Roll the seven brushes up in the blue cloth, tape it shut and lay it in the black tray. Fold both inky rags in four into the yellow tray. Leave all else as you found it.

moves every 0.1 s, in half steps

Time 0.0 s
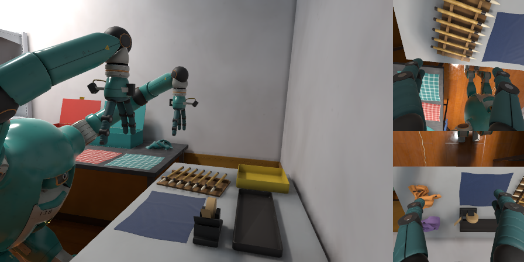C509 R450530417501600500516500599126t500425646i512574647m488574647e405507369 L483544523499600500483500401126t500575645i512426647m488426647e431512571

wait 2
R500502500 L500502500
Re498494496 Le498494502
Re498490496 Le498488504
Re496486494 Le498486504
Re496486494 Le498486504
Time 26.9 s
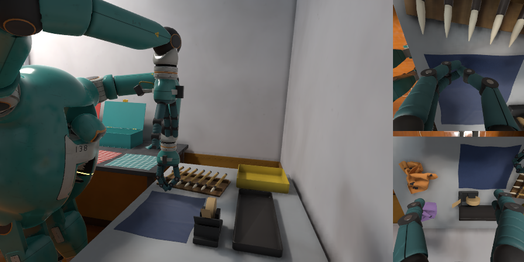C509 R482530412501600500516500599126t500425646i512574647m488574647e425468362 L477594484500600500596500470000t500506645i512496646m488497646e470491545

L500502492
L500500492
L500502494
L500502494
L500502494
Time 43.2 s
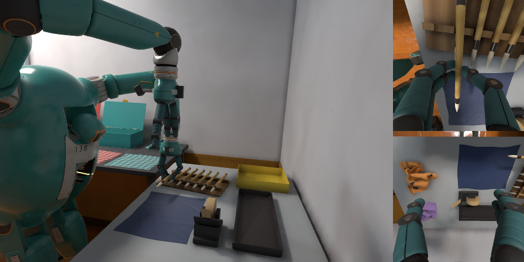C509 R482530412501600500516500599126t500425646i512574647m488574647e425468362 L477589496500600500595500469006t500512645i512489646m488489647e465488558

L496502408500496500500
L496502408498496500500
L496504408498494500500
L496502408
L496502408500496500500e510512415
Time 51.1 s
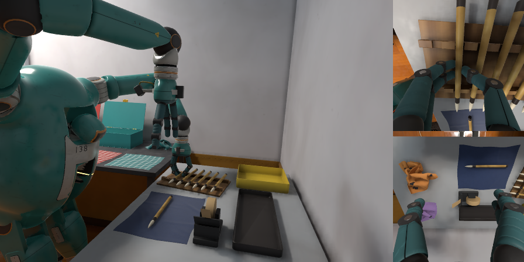C509 R482530412501600500516500599126t500425646i512574647m488574647e425468362 L487596528500600500593500463008t500513645i512488647m488488647e454492578

hold
hold
L500496500
L500488500
L500476500
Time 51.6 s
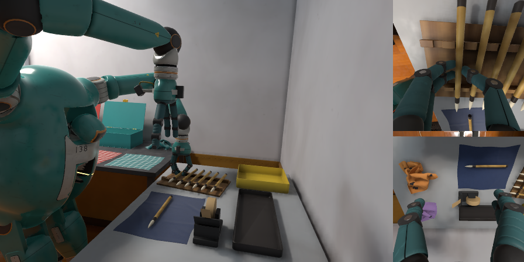C509 R482530412501600500516500599126t500425646i512574647m488574647e425468362 L487594528500600500593500462007t500513645i512488646m488488647e454491578

L500468496
L497470484
L495476468500498500500e509484484
L494484444500496500500e522488465
L493492422500494500500e534496450
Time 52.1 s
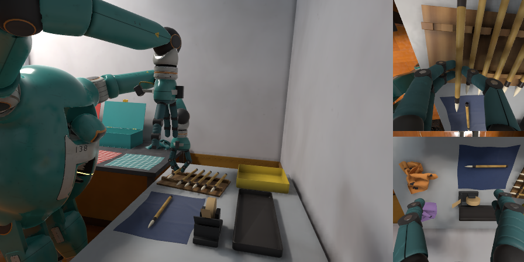C509 R482529412501600500516500599126t500425646i512574647m488574647e425468362 L486587518501600500593499464007t500513645i512488646m488488647e455487575

L492496410500494500500e539502440
L490502406500494502500e543506434
L490500404498494500500e539504430
L490500404498494500500
L492496404498494500500
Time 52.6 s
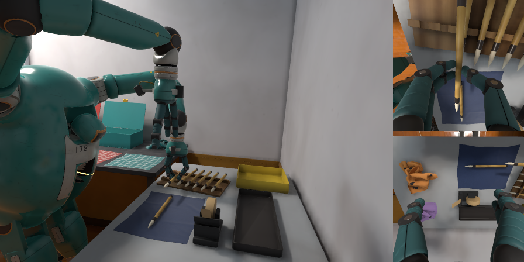C509 R482529412501600500516500599126t500425646i512574647m488574647e425468362 L483587493500600500595500470007t500513645i512488646m488488647e466488557

L490500404500494500500
L490502404500494500500
L490500404498494500500
L490500404498494500500e514508415
L490500406500494500500
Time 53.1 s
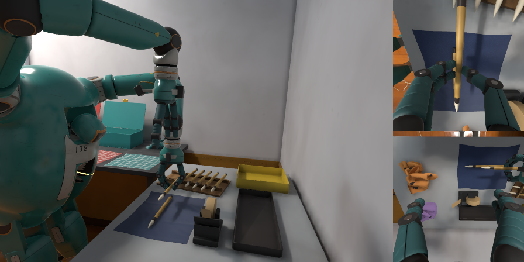C509 R482530412501600500516500599126t500425646i512574647m488574647e425468362 L480588468500600500597500475007t500513645i512488646m488489647e472492535

L490502414500494500500
L491506426
L494514448498496500500
L497522468
L499526486
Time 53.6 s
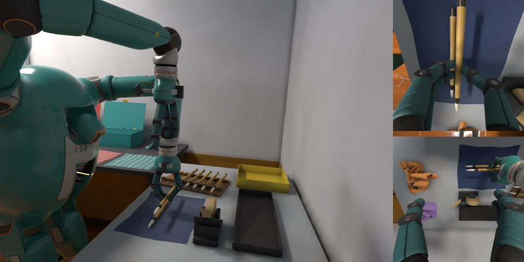C509 R482530412501600500516500599126t500425646i512574647m488574647e425468362 L479591453499600500598500479007t500513645i512488646m488489647e472496519

L500526496
L500520500
L500514502
hold
hold
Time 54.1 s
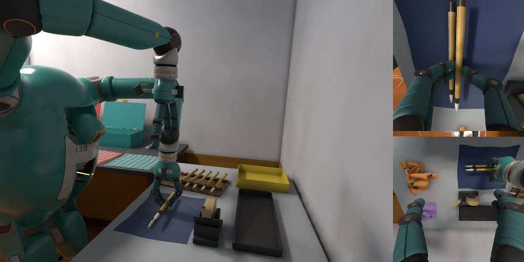C509 R482530412501600500516500599126t500425646i512574647m488574647e425468362 L479595453500600499598500479007t500513645i512488646m488489647e472499518

hold
L500502500
L498504500
L496506500
L496504500
hold
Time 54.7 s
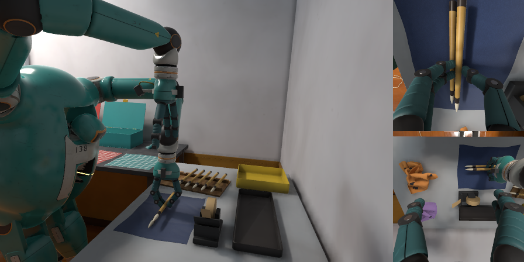C509 R482530412501600500516500599126t500425646i512574647m488574647e425468362 L478596453500600499598500479007t500513645i512488646m488489647e472500518

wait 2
Lt500495498i500503499m500503499
Lt500501500i500501500m500501500
Lt500502500i500499500m500499500
Lt500503500i500497500m500497500
Lt500503500i500496500m500496500
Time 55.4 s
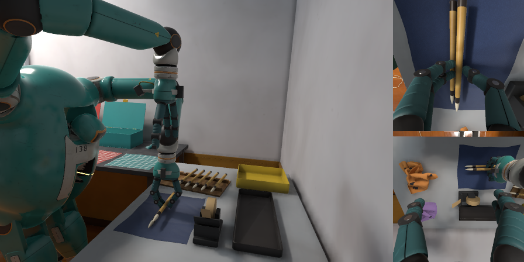C509 R482530412501600500516500599126t500425646i512574647m488574647e425468362 L478596453500600499598500479011t500515646i512487647m488487647e472500518

Lt500505500i500494500m500493500
Lm500495500
hold
hold
hold
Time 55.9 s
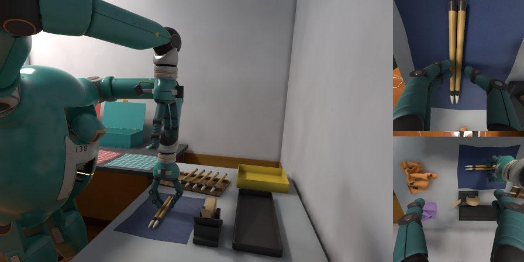C509 R482530412501600500516500599126t500425646i512574647m488574647e425468362 L478596453500600499598500479022t500520646i512481647m488481647e472500518

hold
hold
hold
L500494500
L500488500
L500478502
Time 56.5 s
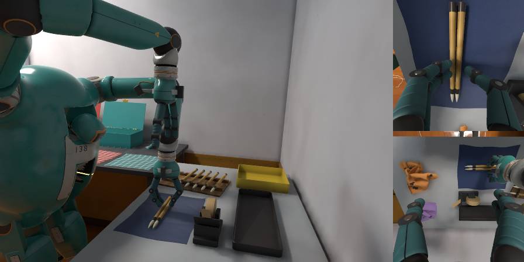C509 R482530412501600500516500599126t500425646i512574647m488574647e425468362 L478594453500600499598500479022t500520646i512481647m488481647e472499518

L500470506
L505468518502502500500
L507474534
L512484556500504500500
L519490573500506500500
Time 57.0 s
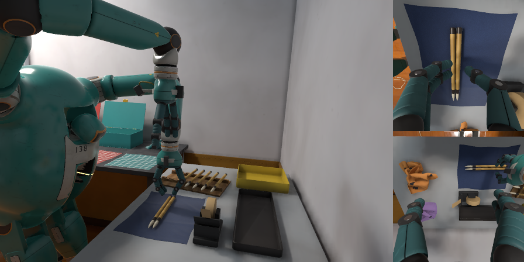C509 R482530412501600500516500599126t500425646i512574647m488574647e425468362 L480588462500600500597500476022t500520646i512481647m488481647e472494526

L520496583500506500500e493482572
L520496587500506500500
L522496585500506500500
L522498587502506500500
L520498587502506500500
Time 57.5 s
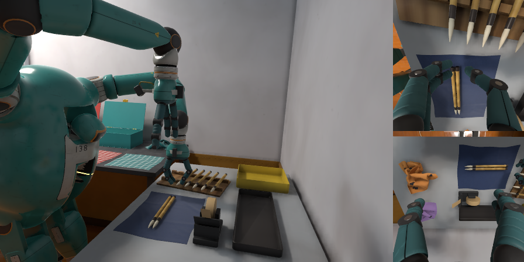C509 R482530412501600500516500599126t500425646i512574647m488574647e425468362 L486587485500600500596500471022t500520646i512481647m488481647e469490546

L520496585500506500500
L520496585500504500500
L520496585500504500500e473490559
L520496585502506500500
L522496585502506500500
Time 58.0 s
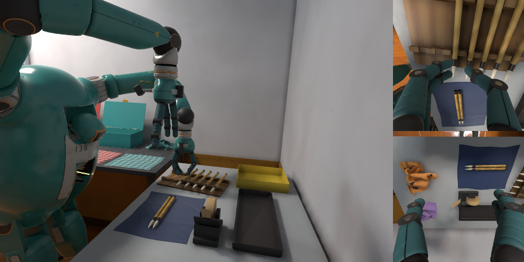C509 R482529412501600500516500599126t500425646i512574647m488574647e425468362 L492585508500600500594500466022t500520646i512481647m488481647e462488564

L520500583502506500500
L517502575500506500500
L515508559
L510514540500502500500
L505516520
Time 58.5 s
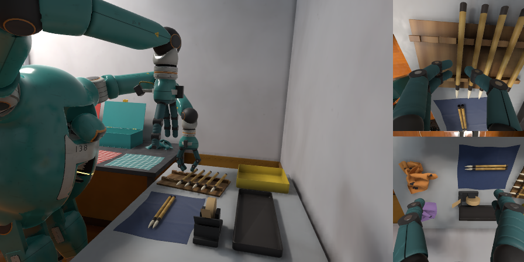C509 R482530412501600500516500599126t500425646i512574647m488574647e425468362 L495588524500600499593500463022t500520646i512481647m488481647e456490575

L502512508
L500508500
hold
L500500500
hold
L500500500
L500504500
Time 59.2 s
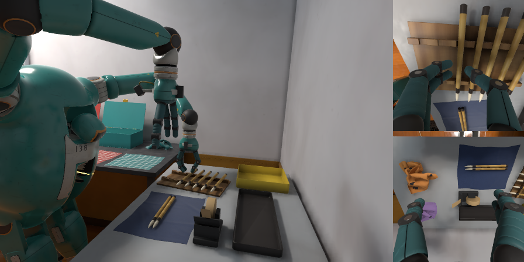C509 R482530412501600500516500599126t500425646i512574647m488574647e425468362 L496589524500600499593500463022t500520646i512481647m488481647e456490575

L500508500
L500514500
L502520500
L502524500
L500522500
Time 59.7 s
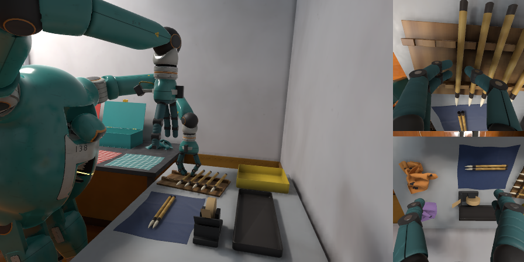C509 R482530412501600500516500599126t500425646i512574647m488574647e425468362 L496593524500600499593500463022t500520646i512481647m488481647e457493574

L500518498
L500512498
hold
hold
hold
Lt500494500i500505500m500506500
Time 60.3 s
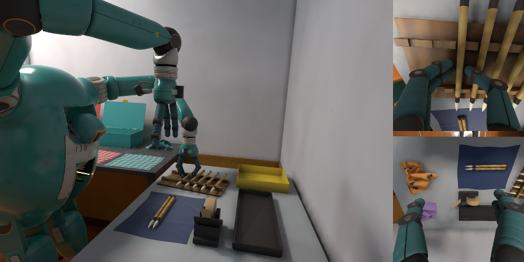C509 R482530412501600500516500599126t500425646i512574647m488574647e425468362 L496596524500600499593500462022t500520646i512481647m488481647e458494573

hold
Lt500494500i500505500m500506500
Lt500494500i500505500m500506500
Lt500494500i500505500m500506500
Lt500499500i500505500m500501500
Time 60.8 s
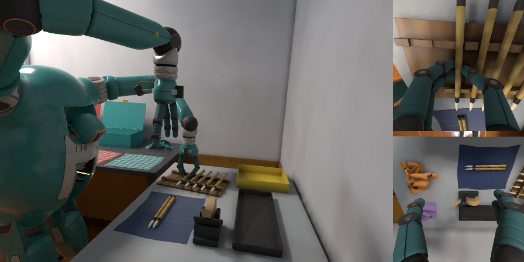C509 R482530412501600500516500599126t500425646i512574647m488574647e425468362 L496596524500600499593500463009t500513647i512487647m488488648e458494573

Lt500496498i500502499m500503498
Lt500493496i500504498m500506497
Lt500489495i500505497m500508496
Lt500491496i500506497m500507497
Lm500507497
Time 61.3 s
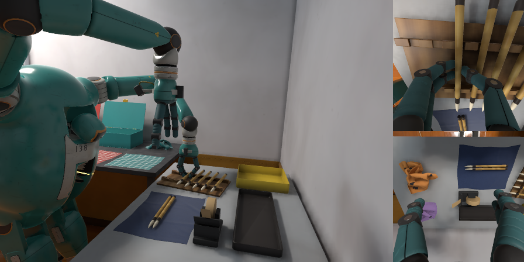C509 R482530412501600500516500599126t500425646i512574647m488574647e425468362 L496596524500600499593500463006t500512645i512488646m488489646e458494574

hold
hold
L500494500
L500488500e500488498
L500476500
L500470498
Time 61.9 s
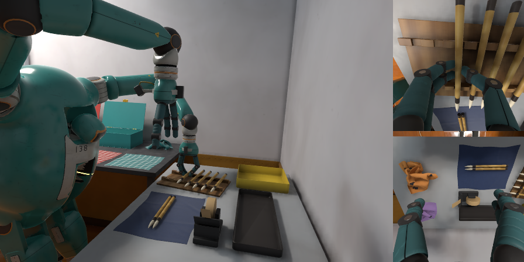C509 R482530412501600500516500599126t500425646i512574647m488574647e425468362 L496593524500600499593500463006t500512645i512488646m488489646e457492574

L497468486
L493474470500498500500
L490484446500496500500
L487492425500496500500
L484500413500494502500
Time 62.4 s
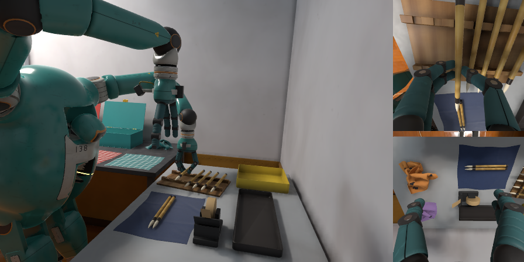C509 R482530412501600500516500599126t500425646i512574647m488574647e425468362 L493587513500600499593499465006t500512645i512488646m488489646e460490569

L482502411500494502500e533500436
L482502407500494500500e533498430
L482500407500494498500e529502429
L482502409500494500500e527508431
L484498407498494500500e523506427
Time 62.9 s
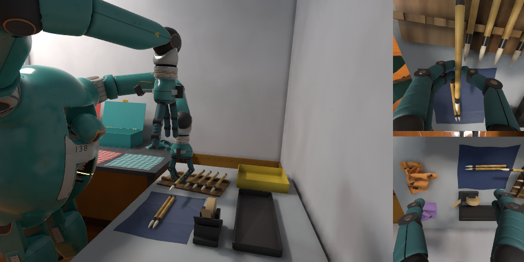C509 R482529412501600500516500599126t500425646i512574647m488574647e425468362 L489588489500600500595500470006t500512645i512488646m488489646e468490550

L480504407498494500500e519510423
L484500407498494500500e515508421
L482502409498494500500
L480504411500492500500
L484502417500494500500
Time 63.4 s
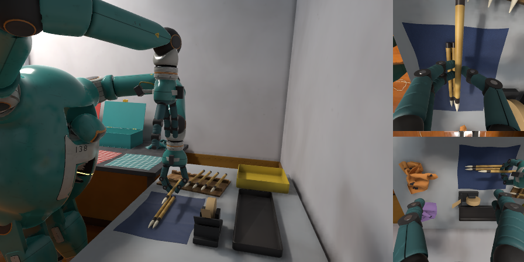C509 R482530412501600500516500599126t500425646i512574647m488574647e425468362 L483589464500600500597500476006t500512645i512488646m488489646e472493529

L487506427500496500500
L490516452
L495522472498498500500
L497526488
L500526498
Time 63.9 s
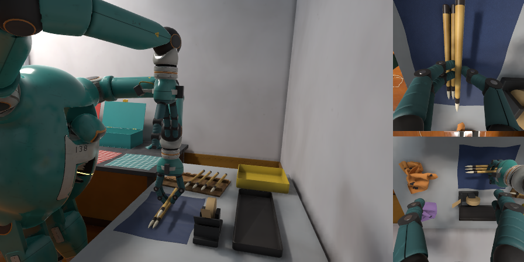C509 R482530412501600500516500599126t500425646i512574647m488574647e425468362 L481592452500600500598500478006t500512645i512488646m488489646e472498518

L500520500
L500512500
L500506502
hold
hold
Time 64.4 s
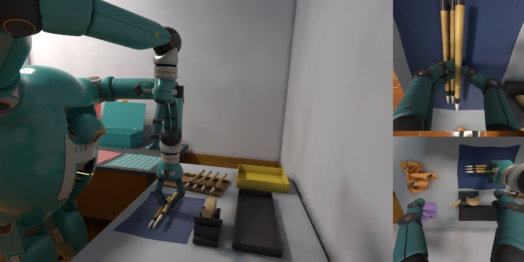C509 R482530412501600500516500599126t500425646i512574647m488574647e425468362 L481596452500600499598500478006t500512645i512488646m488489646e472500518

hold
Lt500494498i500505499m500505499
Lt500498499i500502499m500502499
Lt500501500i500499500m500499500
Lt500502500i500498500m500498500
Lt500503500i500496500m500497500
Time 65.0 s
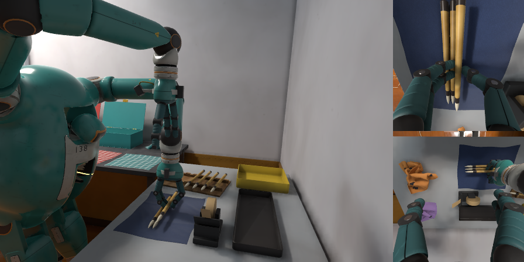C509 R482530412501600500516500599126t500425646i512574647m488574647e425468362 L481596452500600499598500478010t500514646i512487646m488487647e472500518

Lt500504500i500496500m500496500
Lt500506500i500495500m500494500
hold
hold
hold
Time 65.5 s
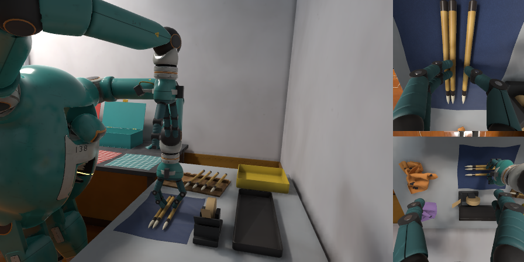C509 R482530412501600500516500599126t500425646i512574647m488574647e425468362 L481596452500600499598500478022t500520646i512481646m488481647e472500518

hold
hold
hold
L500494500
L500486500
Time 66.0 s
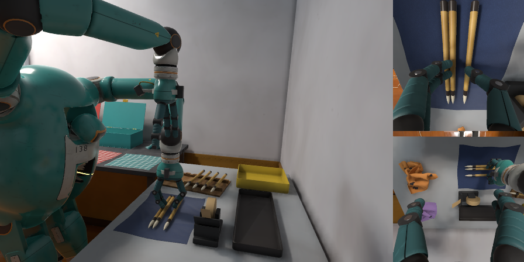C509 R482530412501600500516500599126t500425646i512574647m488574647e425468362 L481596452500600499598500478022t500520646i512481646m488481647e472500518

L502474502
L502468506
L507470524502502500500
L514476543
L523484567500504500500
